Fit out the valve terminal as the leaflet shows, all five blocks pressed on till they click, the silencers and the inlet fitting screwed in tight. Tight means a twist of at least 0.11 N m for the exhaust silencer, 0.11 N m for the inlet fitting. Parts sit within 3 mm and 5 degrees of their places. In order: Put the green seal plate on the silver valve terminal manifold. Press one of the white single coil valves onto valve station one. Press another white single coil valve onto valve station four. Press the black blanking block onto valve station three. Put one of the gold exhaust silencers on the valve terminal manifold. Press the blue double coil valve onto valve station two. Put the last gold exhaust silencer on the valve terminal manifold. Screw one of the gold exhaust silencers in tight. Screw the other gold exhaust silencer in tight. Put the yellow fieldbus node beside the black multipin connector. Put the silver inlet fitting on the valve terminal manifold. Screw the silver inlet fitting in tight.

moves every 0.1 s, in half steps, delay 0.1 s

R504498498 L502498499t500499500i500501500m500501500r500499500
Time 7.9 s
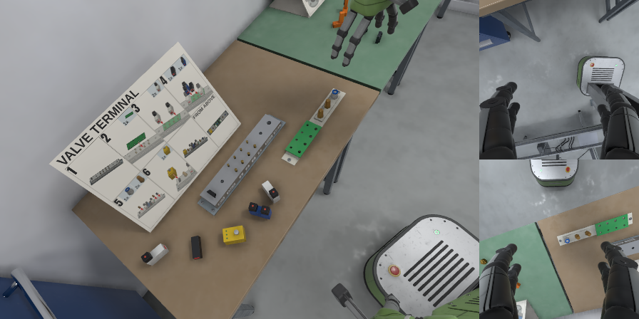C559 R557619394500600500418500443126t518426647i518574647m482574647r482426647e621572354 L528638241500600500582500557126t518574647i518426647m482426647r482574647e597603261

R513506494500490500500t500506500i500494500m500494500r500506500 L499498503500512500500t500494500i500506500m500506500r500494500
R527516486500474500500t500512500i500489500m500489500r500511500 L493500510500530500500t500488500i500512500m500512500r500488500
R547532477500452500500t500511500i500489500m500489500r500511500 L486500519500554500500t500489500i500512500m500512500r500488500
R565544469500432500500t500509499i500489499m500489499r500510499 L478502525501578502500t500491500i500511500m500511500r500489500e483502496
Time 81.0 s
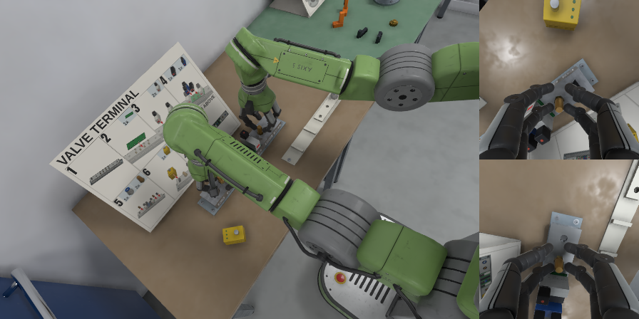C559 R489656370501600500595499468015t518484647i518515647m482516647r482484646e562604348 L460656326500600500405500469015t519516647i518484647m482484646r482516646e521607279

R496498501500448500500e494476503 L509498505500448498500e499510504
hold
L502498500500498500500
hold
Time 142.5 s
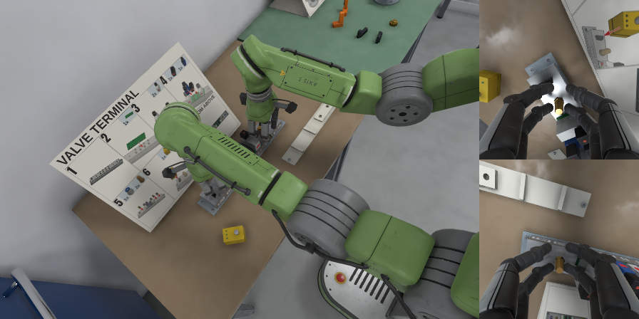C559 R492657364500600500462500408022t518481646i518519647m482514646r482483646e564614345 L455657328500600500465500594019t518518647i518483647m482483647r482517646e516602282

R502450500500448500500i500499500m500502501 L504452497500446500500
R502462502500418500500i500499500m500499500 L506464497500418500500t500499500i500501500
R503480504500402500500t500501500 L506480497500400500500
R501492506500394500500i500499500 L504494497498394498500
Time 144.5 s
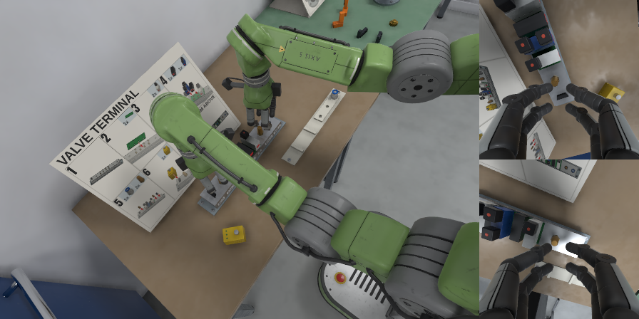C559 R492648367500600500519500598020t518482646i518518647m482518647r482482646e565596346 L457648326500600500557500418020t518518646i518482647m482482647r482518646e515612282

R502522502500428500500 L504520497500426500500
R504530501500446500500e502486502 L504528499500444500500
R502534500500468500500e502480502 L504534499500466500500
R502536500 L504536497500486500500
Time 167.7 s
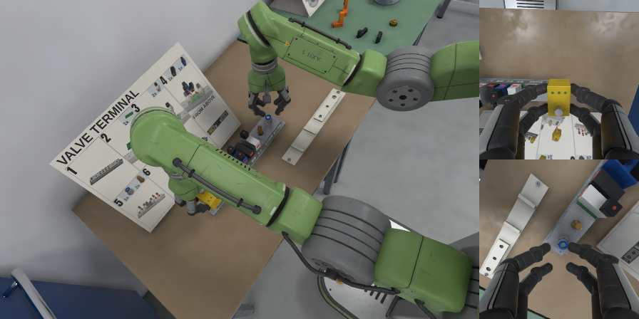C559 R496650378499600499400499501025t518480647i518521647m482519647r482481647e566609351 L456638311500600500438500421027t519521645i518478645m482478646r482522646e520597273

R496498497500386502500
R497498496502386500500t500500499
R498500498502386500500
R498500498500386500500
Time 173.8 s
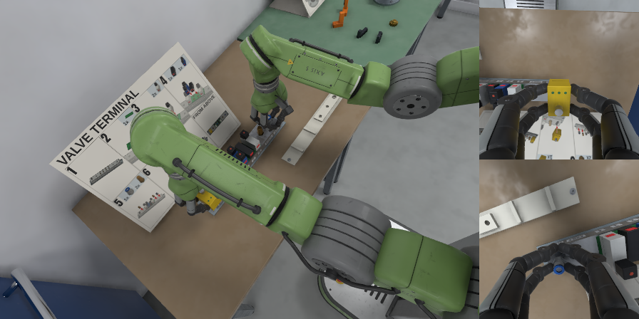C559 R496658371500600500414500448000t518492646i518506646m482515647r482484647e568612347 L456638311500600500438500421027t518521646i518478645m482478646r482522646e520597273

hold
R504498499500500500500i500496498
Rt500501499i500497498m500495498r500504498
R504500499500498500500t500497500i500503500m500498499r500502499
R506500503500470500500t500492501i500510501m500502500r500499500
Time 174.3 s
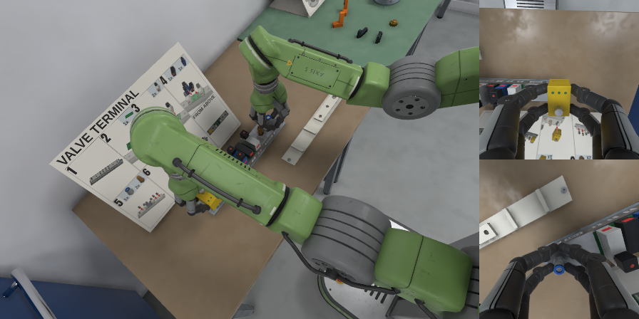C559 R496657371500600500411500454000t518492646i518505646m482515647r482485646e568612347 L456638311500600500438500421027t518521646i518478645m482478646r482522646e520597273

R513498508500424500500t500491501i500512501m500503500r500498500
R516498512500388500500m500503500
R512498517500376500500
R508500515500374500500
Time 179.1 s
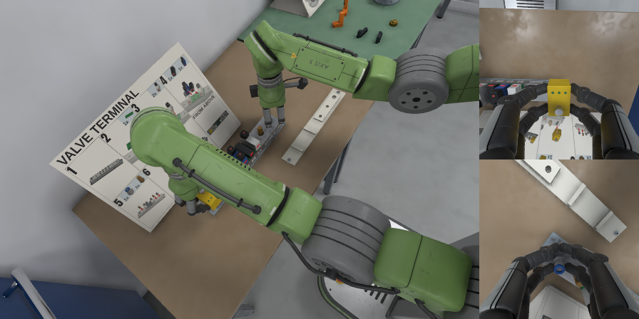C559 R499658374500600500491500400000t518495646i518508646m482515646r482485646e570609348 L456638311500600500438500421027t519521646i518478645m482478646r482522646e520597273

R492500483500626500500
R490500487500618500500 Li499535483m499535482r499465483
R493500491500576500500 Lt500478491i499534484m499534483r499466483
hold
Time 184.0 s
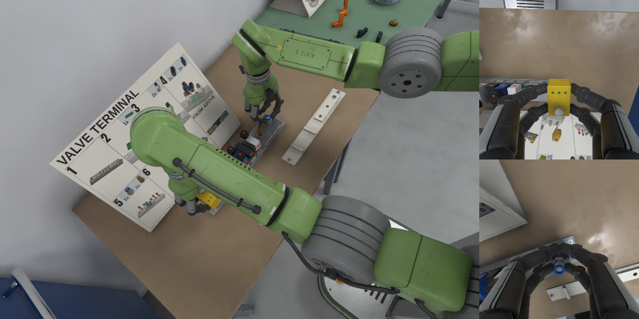C559 R492658379500600500590500544000t518493646i518507646m482515647r482485647e564599351 L456638311500600500438500421028t519521646i518478645m482478646r482522646e520597273

R522498499500626500500
R522500495500626500500i500497499
R519500493500626500500t500502500
R519498489498628498500
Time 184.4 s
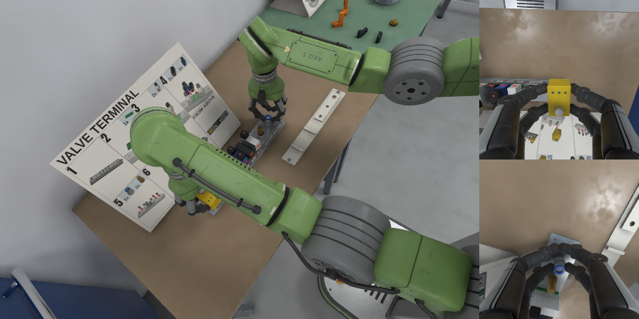C559 R496658379499600500591501458000t518493646i518507646m482515647r482485647e568604350 L456638311500600500438500421028t519521646i518478645m482478646r482522646e520597273

R514498486498626498500
R512500482500626500500
R508498481500626500500t500502499
R504498481500626500500
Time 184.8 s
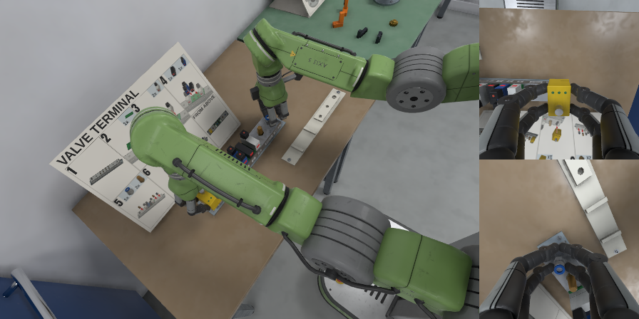C559 R499658376500600500525501403000t518494646i518507646m482515647r482485647e570609349 L456638311500600500438500421028t519521646i518478645m482478646r482522646e520597273

R500500482498626500500
R496500482500626500500
R492498483500626500500
R490498487498618500500
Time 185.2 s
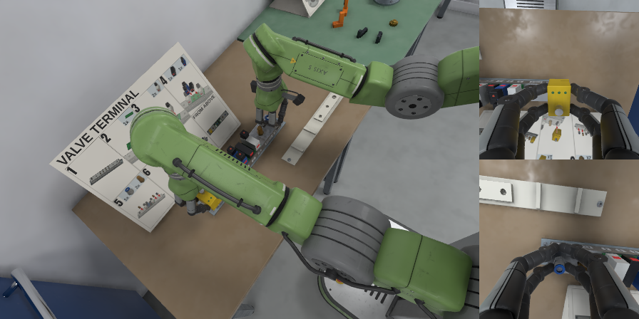C559 R498658372500600501440500420000t518494646i518507646m482515647r482485647e570612347 L456638311500600500438500421028t519521646i518478645m482478646r482522646e520597273

R493500493498578500500
hold
hold
R504498499500500500500m500495498
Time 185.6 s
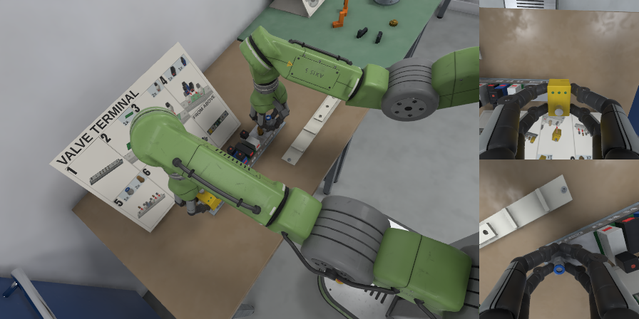C559 R496658371500600500411500454000t518494646i518507646m482515647r482485647e568613347 L456638311500600500438500421028t519521646i518478645m482478646r482522646e520597273

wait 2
R502500500500498500500
R504498499500488500500t500499500i500500499m500496499r500504499
R509498505500448500500t500493500i500506500m500500499r500500499
R513498510500404500500t500489501i500510501m500502500r500498500
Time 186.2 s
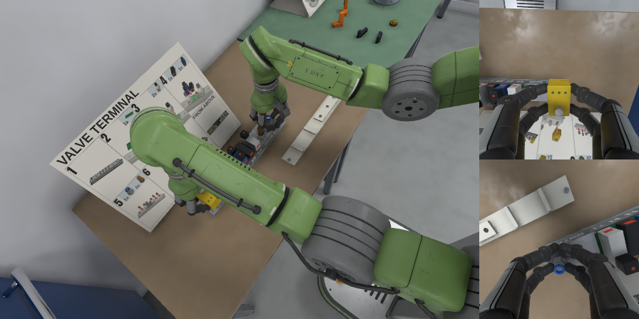C559 R497658371500600500414500449000t518493646i518507646m482515647r482485647e568613347 L456638311500600500438500421028t519521646i518478645m482478646r482522646e520597273

R514500514500380500500i500510501m500502500r500498500
R512500515500374500500m500502500r500498500
R508500515500374500500t500498500
R502498518500374500500
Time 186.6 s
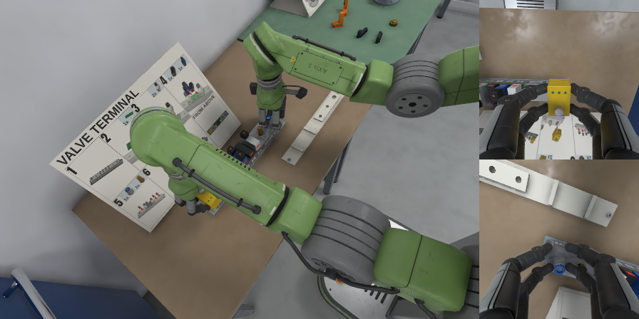C559 R499658374500600500480500402019t518483647i518517646m482517647r482483646e570611348 L456638311500600500438500421028t519521646i518478645m482478646r482522646e520597273

R498498518500374500500
R494498519500376500500
R492498515500376502500
R489498511500374502500
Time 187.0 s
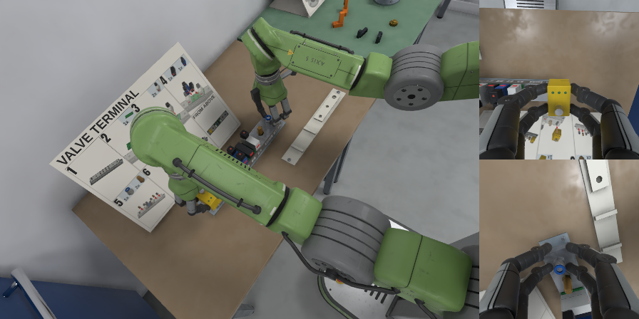C559 R498658378501600499563499422020t518482647i518518646m482518647r482482646e569608350 L456638311500600500438500421028t519521646i518478645m482478646r482522646e520597273

R487498508502374502500
R484498504502374502500
R484498500500374502500
R483498496500376500500
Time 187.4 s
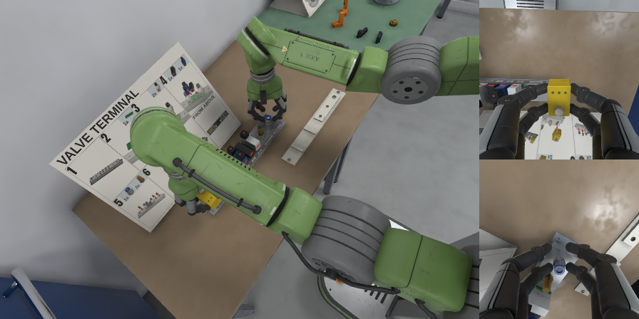C559 R494658379500600500600500501020t518482647i518518646m482518647r482482646e566603351 L456638311500600500438500421028t519521646i518478645m482478646r482522646e520597273

R485498492500376500500
R486498488500376502500
R490498485500374502500
R496500482500382500500
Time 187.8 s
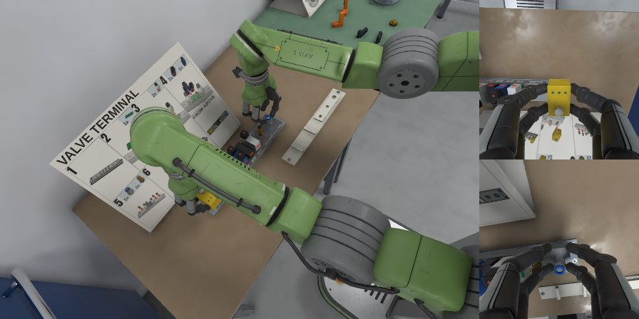C559 R491657378500600500563500577020t518482647i518518646m482518647r482484646e563599351 L456639311500600500438500421028t519521646i518478645m482478646r482522646e520597273

R500500486500424500500
R501498496500470500500
hold
hold
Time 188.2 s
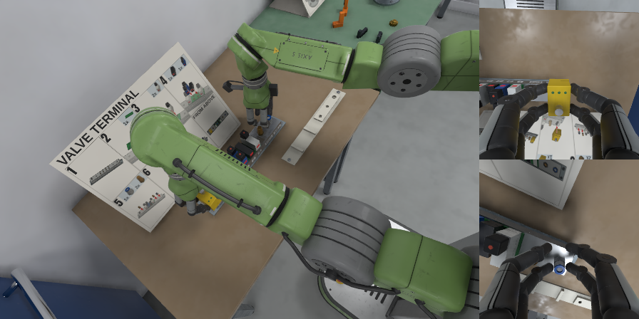C559 R490658376500600500523500597020t518482647i518518646m482518647r482483646e563597350 L456638310500600500438500421028t519521646i518478645m482478646r482522646e520597273

hold
hold
Rt500506500i500495500m500495500r500504500
hold
Rt500506500m500495500r500504500
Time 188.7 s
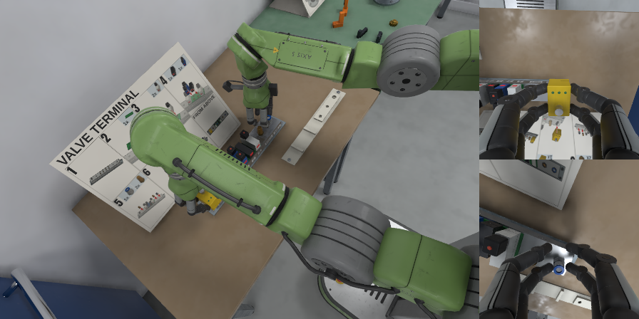C559 R490658376500600500523500597020t518482647i518518646m482518647r482483646e563597350 L456639311500600500438500421028t519521646i518478645m482478646r482522646e520597273

Rt500506500i500495500m500499500r500499500
Rt500505500i500495500m500500499
Rt500506500i500495500
Ri500495500
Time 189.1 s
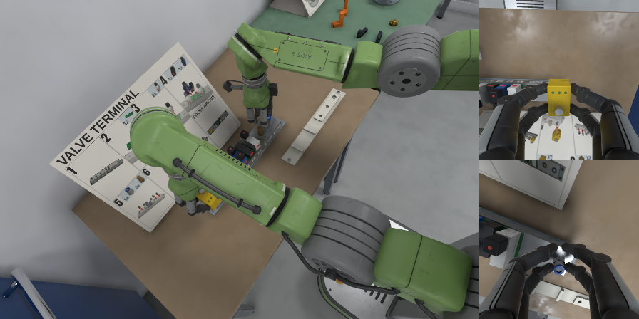C559 R490658376500600500523500597006t518491647i518512647m482516647r482483647e563597350 L456638310500600500438500421028t519521646i518478645m482478646r482522646e520597273

Rt500503500i500495500
Rt500504498i500496498m500495498r500505498
Rt500514492i500480489m500479491r500521491
R504498503500526502500t500509495i500488493m500487495r500513495
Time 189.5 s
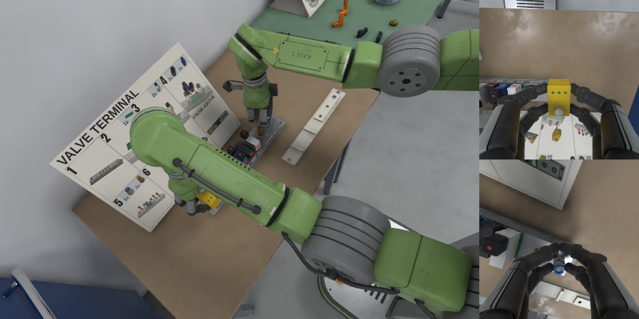C559 R490658376500600500523500597000t518495647i518508647m482515646r482484646e563597350 L456638311500600500438500421028t519521646i518478645m482478646r482522646e520597273

R507498509500574502500t500503499i500497498m500496499r500504499
R512498515500610500500t500501499
R516500514500624500500i500497499
R517500510500626500500
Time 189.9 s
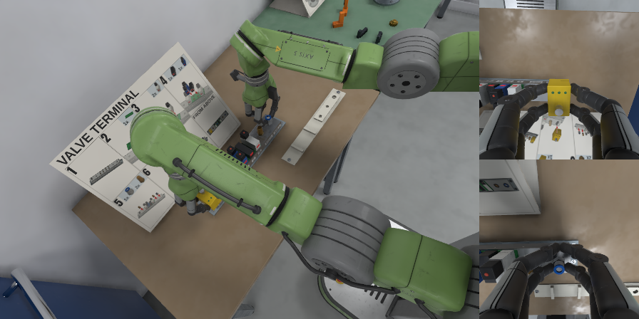C559 R491658378500600500570500571000t518495646i518508646m482515646r482485646e564599351 L456638311500600500438500421028t519521646i518478645m482478646r482522646e520597273

R519500508500626500500
R521500503500626498500
R522500499500626498500
R519500493500626500500
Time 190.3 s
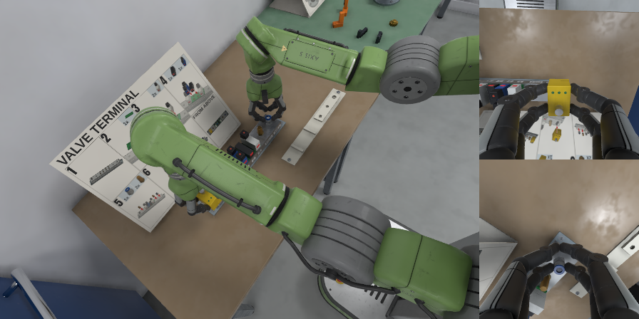C559 R495658379500600500600500490000t518495646i518508646m482515646r482485646e566603351 L456638311500600500438500421028t519521646i518478645m482478646r482522646e520597273

R519500489500626500500
R517500488500626500500
R512500484500626498500
R510498483500626498500
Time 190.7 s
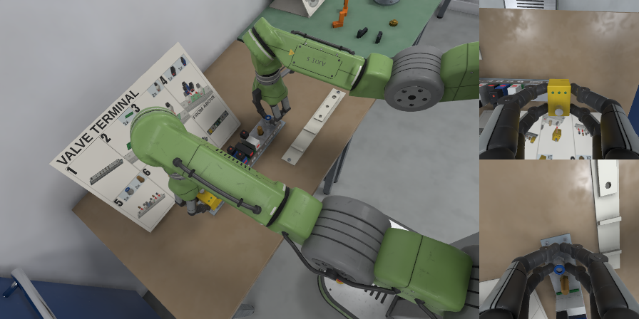C559 R498658377500600500555500417000t518495646i518508646m482515646r482485646e569608349 L456638311500600500438500421028t519521646i518478645m482478646r482522646e520597273

R506498481500626500500e499510494
R502500482500626500500e501506494
R498500482500626500500e494508497 Le498498502
R494498483498626500500
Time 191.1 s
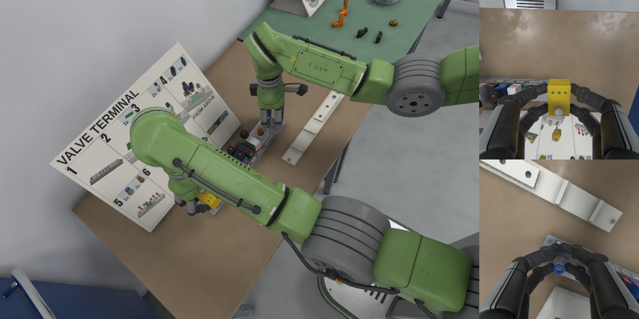C559 R499658374500600500470500405000t518495646i518508646m482515646r482485646e570611348 L456638311500600500438500421028t519521646i518478645m482478646r482522646e520597273

R490498485498626500500
R489500491500600500500
R494500497500554500500
R500498498500516500500 Lt499479492i501532485m501532485
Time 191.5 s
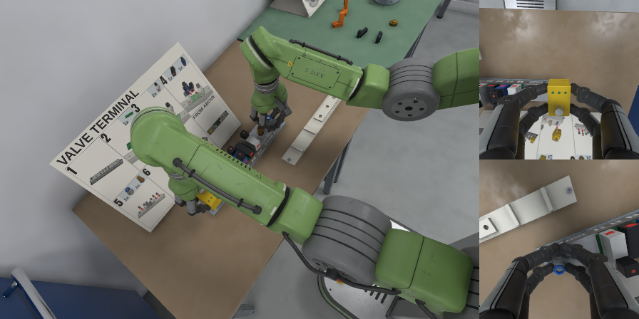C559 R496658371500600500412500452000t518495646i518508646m482515646r482485646e568613347 L456638311500600500438500421028t519521646i518478645m482478646r482522646e520597273

R504498499
hold
Rt500501499i500498499m500496499r500503499
R502498500500496500500t500495500i500503500m500499499r500501500 Lt500478491i501532485m501532485r501468485
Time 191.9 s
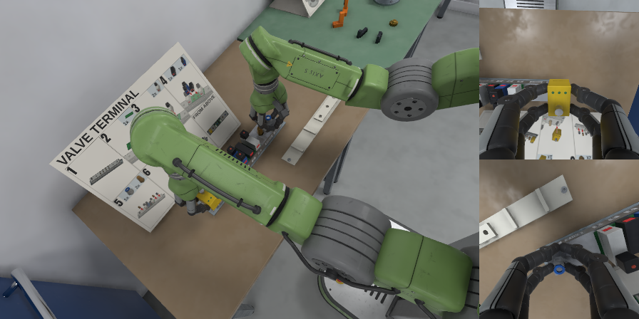C559 R496658371500600500411500454000t518495646i518508646m482515646r482485646e568613347 L456638311500600500438500421028t518522646i518478645m482478646r482522646e520597273

R506498503500472500500t500489500i500509500m500502500r500499500
R511498507500430500500t500488500i500510500m500503500r500498500
R513500510500398500500r500498500
R512498515500384500500
